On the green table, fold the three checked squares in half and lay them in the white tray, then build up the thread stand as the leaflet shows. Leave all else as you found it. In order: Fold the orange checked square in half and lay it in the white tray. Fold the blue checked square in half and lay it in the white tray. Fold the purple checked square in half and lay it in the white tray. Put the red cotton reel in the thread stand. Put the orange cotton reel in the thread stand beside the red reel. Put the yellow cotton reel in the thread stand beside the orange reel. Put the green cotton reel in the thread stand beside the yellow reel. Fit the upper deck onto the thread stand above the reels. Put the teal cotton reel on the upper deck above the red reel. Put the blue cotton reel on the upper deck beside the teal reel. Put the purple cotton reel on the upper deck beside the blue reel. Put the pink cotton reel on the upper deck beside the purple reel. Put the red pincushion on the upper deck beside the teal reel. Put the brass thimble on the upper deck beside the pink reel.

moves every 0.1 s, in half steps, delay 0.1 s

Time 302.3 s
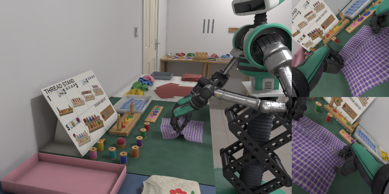C518 R552622538497600497401497510038t515521624i521572625m504576625r488574622l473577609e622587610 L542616487501600503593500463000t516455622i521441625m504443624r488446622l472444609e639572439

R491502502t500500501m500496500r500494500l500494500
R493502503r500495500
R493504503t500501500l500497500
R494504502t500501500m500499501r500498500l500497500
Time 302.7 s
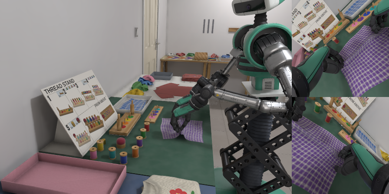C518 R551622538497600497401497510034t515522624i521570624m504571625r488568622l472570609e622586609 L542616487501600503593500463000t516455622i521441625m504443624r488446622l472444609e639572439

R494504502i500500501
R494504502t500502500r500499500
Rm500499500r500499500
R497504503i500499500r500498500l500499500
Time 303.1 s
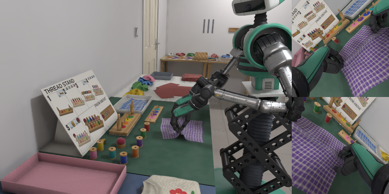C518 R550622538497600497401497510037t515519625i521570625m504570625r488566622l472567610e621586609 L542616487501600503593500463000t516455622i521441625m504443624r488446622l472444609e639572439

hold
Rm500499500
hold
R497504503500500497500r500502500l500501500
Ri500501500m500501500r500505500l500505500
R497504503499500496500t499504500i500502500m500502500r500507500l500507500
